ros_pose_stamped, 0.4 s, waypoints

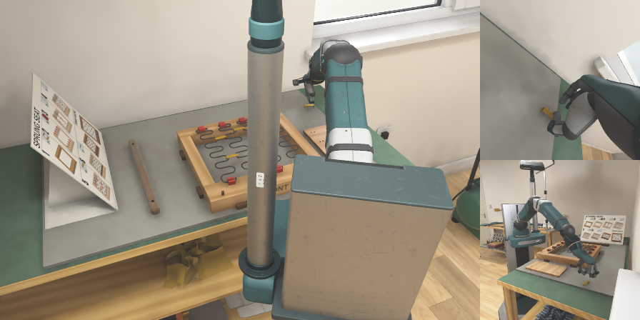R 799 109 50, 8 -9 -99, 96 26 5, 11, tips 18 28 106, 18 65 107, 7 44 74. Base. Camera -625 102 830, 78 15 -61, 19 -98 -1
pose: {position: {x: 0.7985, y: 0.1086, z: 0.0497}, orientation: {x: 0.609, y: 0.791, z: -0.010, w: 0.058}}
gripper: {position: 0.0108}
thumb: {thumb_x: 0.0179, thumb_y: 0.0284, thumb_z: 0.1062}
index: {index_x: 0.0177, index_y: 0.0650, index_z: 0.1074}
middle: {middle_x: 0.0066, middle_y: 0.0435, middle_z: 0.0737}
base: {forward: 0.0000, left: 0.0000, turn_left: 0.000}

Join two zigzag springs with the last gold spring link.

pose: {position: {x: 0.8002, y: 0.1061, z: 0.0189}, orientation: {x: 0.602, y: 0.796, z: -0.016, w: 0.064}}
gripper: {position: 0.0109}
thumb: {thumb_x: 0.0179, thumb_y: 0.0283, thumb_z: 0.1062}
index: {index_x: 0.0174, index_y: 0.0647, index_z: 0.1076}
middle: {middle_x: 0.0066, middle_y: 0.0436, middle_z: 0.0733}
